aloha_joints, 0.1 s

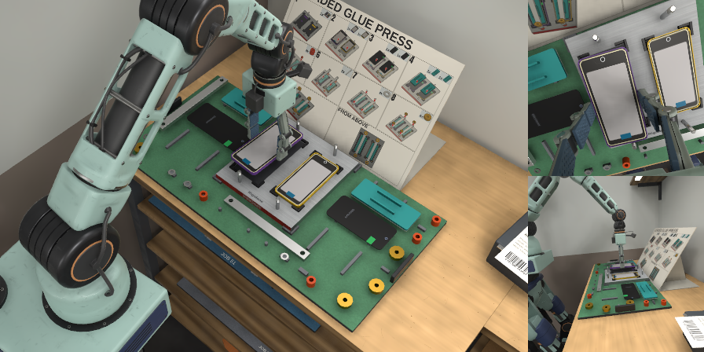R joints 9 40 12 99 -11 43 19, 542 -3 76, -1 0 -100, -18 -98 0, 73. Torso joints 411. Base. Camera -250 -516 1137, 52 34 -78, 56 -83 1
[0.164, 0.695, 0.212, 1.724, -0.197, 0.751, 0.330, 0.53, 0.411, 0.000, 0.000, 0.000]

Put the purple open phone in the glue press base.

[0.172, 0.721, 0.213, 1.723, -0.213, 0.721, 0.291, 0.47, 0.411, 0.000, 0.000, 0.000]
